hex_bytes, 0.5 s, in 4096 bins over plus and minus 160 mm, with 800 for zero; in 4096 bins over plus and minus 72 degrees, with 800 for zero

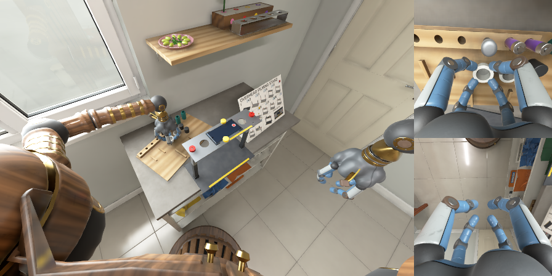R 481 562 222, 0 100 0, 19 0 98, 38, tips 0 -29 179, 28 0 179, 0 29 178, -28 0 179. L -240 770 593, 1 100 0, -21 0 98, 42, tips 0 32 177, 31 0 176, 0 -29 176, -30 0 176. Base. Camera 811, 0 79 61, 100 0 0

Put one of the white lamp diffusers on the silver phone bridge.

800800800800800800CE18008008008008008008008008008008008007FD7FD6AD800800800DD48007EF7F67F38027F38018107EA8178047F5800800800
